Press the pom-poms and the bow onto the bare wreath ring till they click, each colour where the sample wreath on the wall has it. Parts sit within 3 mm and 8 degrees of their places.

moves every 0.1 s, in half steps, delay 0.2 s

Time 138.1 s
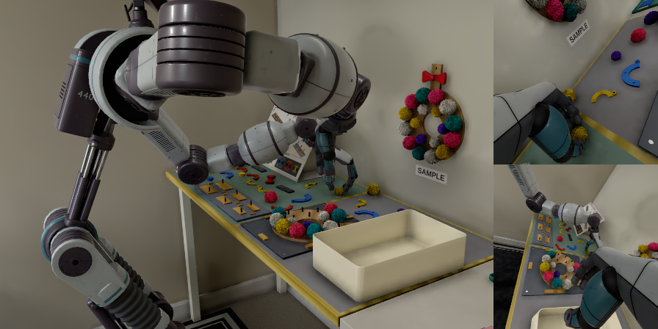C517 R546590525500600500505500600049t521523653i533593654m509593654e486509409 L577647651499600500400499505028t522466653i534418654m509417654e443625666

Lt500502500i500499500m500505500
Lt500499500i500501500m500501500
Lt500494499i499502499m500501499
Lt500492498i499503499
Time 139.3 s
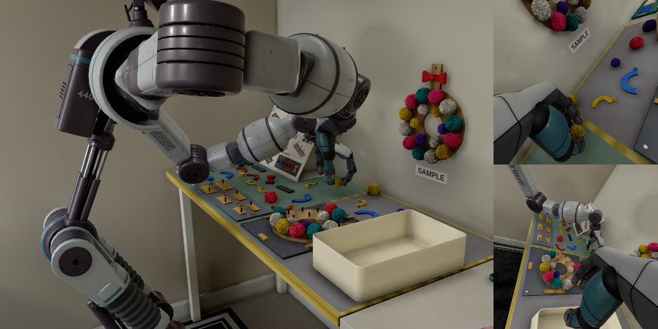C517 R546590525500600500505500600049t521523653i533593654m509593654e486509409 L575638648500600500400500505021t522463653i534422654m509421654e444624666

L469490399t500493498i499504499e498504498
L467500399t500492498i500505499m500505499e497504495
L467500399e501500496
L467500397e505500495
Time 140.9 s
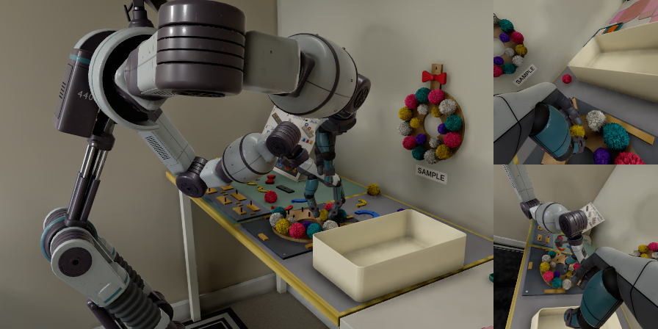C517 R546590525500600500505500600049t521523653i533593654m509593654e486509409 L551638574500600501400500504019t522462653i533423654m509423654e447631647

Lt500490498
L500500500
L498502498
L498506498
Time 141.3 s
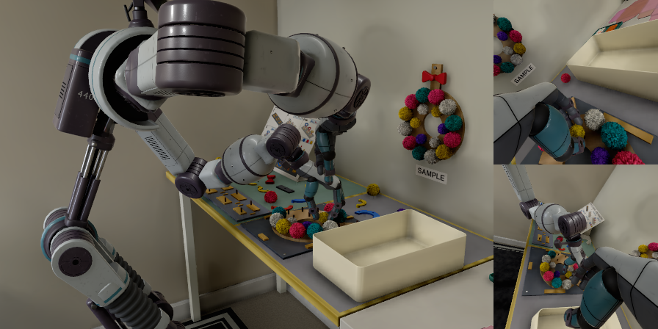C517 R546590525500600500505500600049t521523653i533593654m509593654e486509409 L551639574500600500400500505021t522464653i533423655m509422654e447632646

L498508498
L500510500
L500510500
L500510500
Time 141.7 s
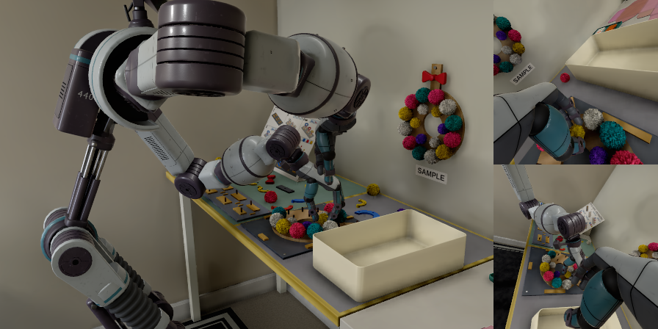C517 R546590525500600500505500600049t521523653i533593654m509593654e486509409 L551640573500600500400500505021t522464653i533423655m509422654e446632646

L500510500
L500510500
L498510500
L498510500
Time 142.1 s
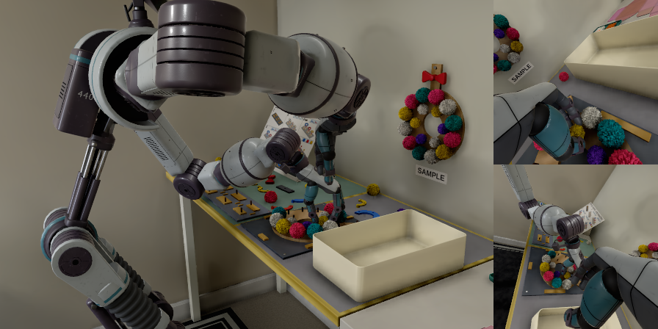C517 R546590525500600500505500600049t521523653i533593654m509593654e486509409 L551643573500600500400500505021t522464653i533423655m509422654e445632646

L498510498
L498510498
L498514500
L500500500
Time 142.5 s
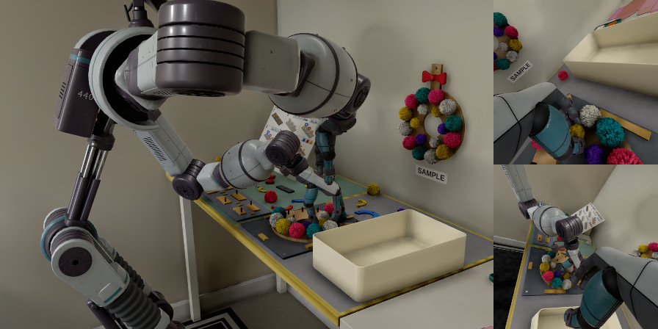C517 R546590525500600500505500600049t521523653i533593654m509593654e486509409 L551644573500600500400500504021t522464653i533423655m509422654e444633646

hold
hold
hold
hold
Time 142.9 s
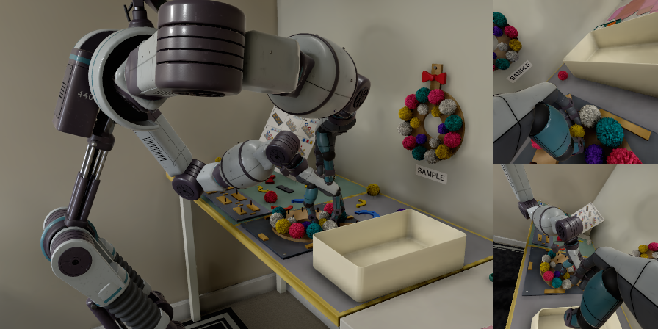C517 R546590525500600500505500600049t521523653i533593654m509593654e486509409 L551644573500600500400500504021t521464653i534422655m509421654e444633646

hold
Lt501494498i500503499m500503499
Lt500499500i500501500m500501500
Lt500501500i500499500m500499500
hold
Lt500501500i500499500m500499500
Li500498500m500499500
Lt500503500i500496500m500496500
Lt500503500i499495500m500496500
Lt500502500
Li500498500
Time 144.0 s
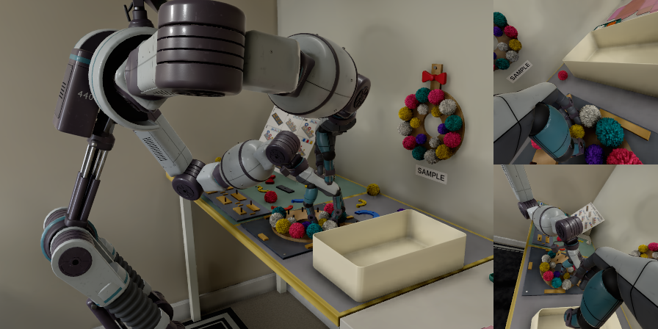C517 R546590525500600500505500600049t521523653i533593654m509593654e486509409 L551644573500600500400500505027t521466653i534420655m509419655e444633646

L500494500
L500476500i501500500m500501500
L504456501500502498500t500499500
L516436503
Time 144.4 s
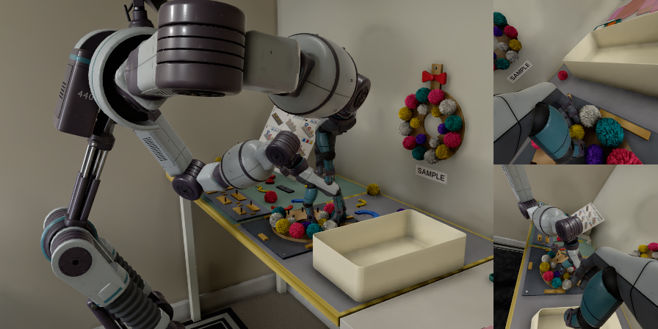C517 R546590525500600500505500600049t521523653i533593654m509593654e486509409 L551644573500600500400500505032t521468653i533416655m509416655e444633646

L537432510500506500500t500502500i500498500m500497500
L568446517500512502500t500506500i500494500m500493500
L593470524500516502500t500509500i500491500m500491500e565454512
L603488527500516500500t500508500m500493500e561452513
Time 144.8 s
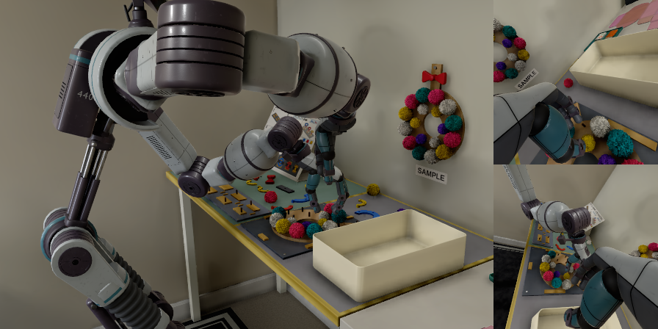C517 R546590525500600500505500600049t521523653i533593654m509593654e486509409 L554632574501600500400501507032t521468653i534416655m509416655e451629646

L605496525498516498500
L607500517498516500500
L607500507498516500500
L608500495498516498500e568440490
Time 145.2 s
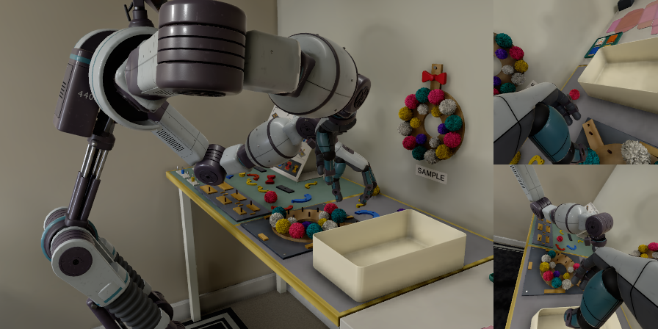C517 R546590525500600500505500600049t521523653i533593654m509593654e486509409 L575628579500600500402500519050t521477653i534407655m509407655e465619647

L605502486501516496500e576418508
L605502478501516496500e583396514
L600502473498516498500e582390501
L592506473497514497500e571400483
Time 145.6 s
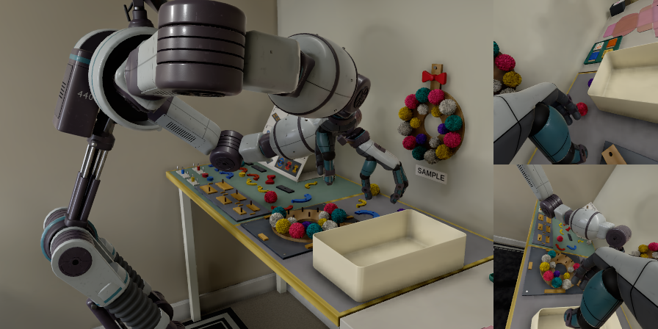C517 R546590525500600500505500600049t521523653i533593654m509593654e486509409 L598628578499600501405499531051t521478653i534407655m509406655e480605646

L575514475498512498500e555420473
L551520482498508498500e535446479
L528520492498504498500e519470490
Le506488499
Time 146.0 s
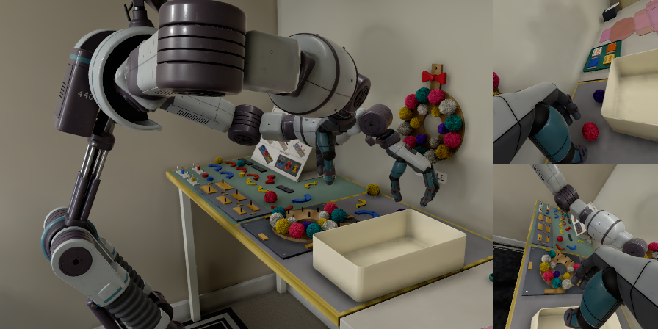C517 R546590525500600500505500600049t521523653i533593654m509593654e486509409 L617629572499600501409499541051t521478653i534407655m509406655e496583642

L502502500
hold
hold
hold
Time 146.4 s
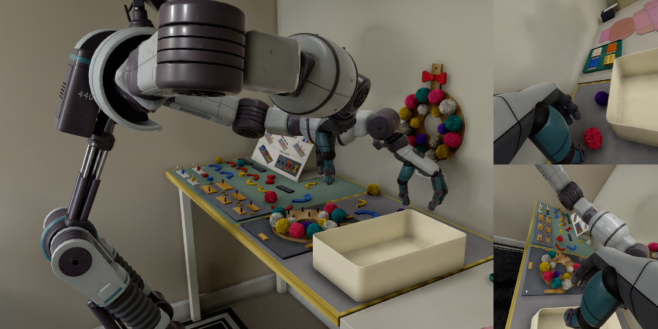C517 R546590525500600500505500600049t521523653i533593654m509593654e486509409 L621632571500600500410500543051t521478653i534407655m509406655e499579641

L498518491e502496500
L496534483t500497500i500502500m500502500e504490499
L496552483t500493500i500506500m500506500e507488497
L498560489e507486497
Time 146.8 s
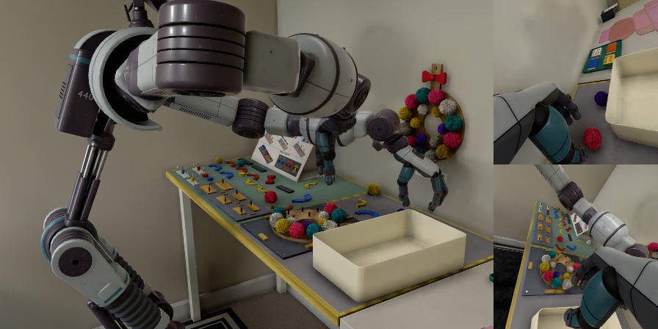C517 R546590525500600500505500600049t521523653i533593654m509593654e486509409 L621633570500600500410500543051t521478653i534407655m509406655e499579641

L500556498t500495500i500506500m500506500e507488497
L500538502t500496500i500506500m500506500e503496497
L500518502t500496500i500506500m500506500
Lt500501500i500501500m500501500
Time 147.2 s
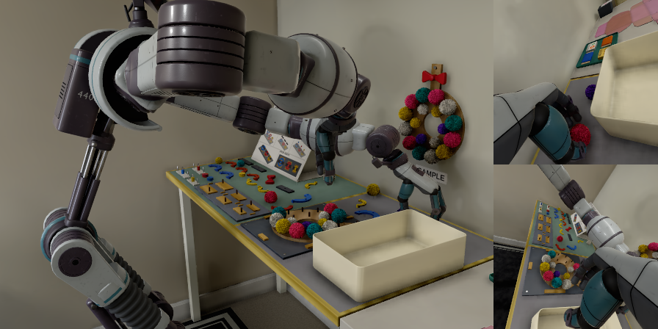C517 R546590525500600500505500600049t521523653i533593654m509593654e486509409 L620645568500600500410500543038t521471653i534413655m509413655e500576640

Lt501492498i499504499m500504498
Lt502483496i498508498m500508497
Lt502477494i498511497m499511496
hold
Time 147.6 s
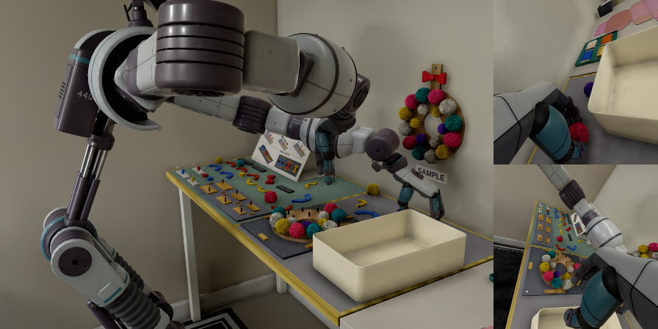C517 R546590525500600500505500600049t521523653i533593654m509593654e486509409 L620647568500600500410500543033t521470653i534416655m509416655e500576640

L500500500t502477494i499511497m499511496
L500484500i499511497e506482511
L500462502i499512497e509462523
L498434510500504500500e507454534
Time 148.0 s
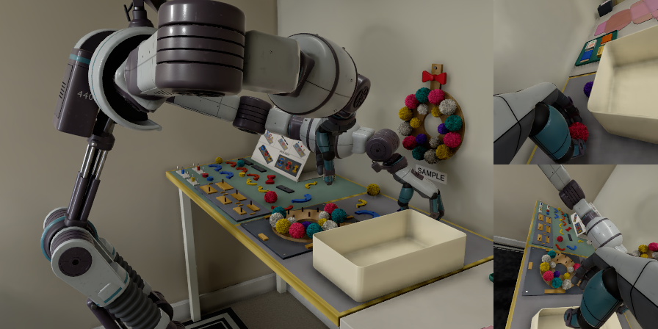C517 R546590525500600500505500600049t521523653i533593654m509593654e486509409 L620647568500600500410500543028t521466653i533418654m508418654e500576640

L489420520498508500500t502479494m500510497e500460547
L476430546500512500500e487470569
L460448569500514502500e473482588
L436474568500516502500e460498598
